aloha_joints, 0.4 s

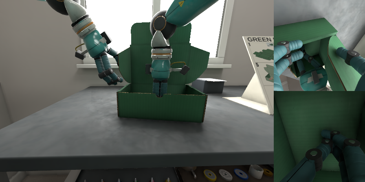R joints 136 38 -117 88 -67 56 70, 550 -32 26, 11 0 -99, -99 6 -11, 0, tips 0 26 140, 12 12 149, -12 12 151. L joints 136 74 -112 115 -88 32 63, 559 101 121, 41 -45 -80, 89 -1 46, 61, tips 0 40 138, 12 -38 139, -12 -38 139. Torso joints 395. Base. Camera 189 9 153, 97 9 -23, 9 -100 0
[2.375, 1.285, -1.957, 2.005, -1.528, 0.567, 1.108, 0.48, 0.000, 0.040, 0.138, 0.012, -0.038, 0.139, -0.012, -0.038, 0.139, 2.373, 0.661, -2.047, 1.533, -1.171, 0.978, 1.225, 0.00, 0.000, 0.026, 0.140, 0.012, 0.012, 0.149, -0.012, 0.012, 0.151, 0.395, 0.000, 0.000, 0.000]

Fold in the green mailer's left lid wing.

[2.520, 0.980, -2.006, 1.960, -1.708, 0.832, 1.460, 0.46, 0.000, 0.037, 0.138, 0.012, -0.038, 0.139, -0.012, -0.038, 0.139, 2.366, 0.654, -2.054, 1.530, -1.181, 0.967, 1.232, 0.00, 0.000, 0.032, 0.135, 0.012, 0.013, 0.151, -0.012, -0.005, 0.146, 0.395, 0.000, 0.000, 0.000]
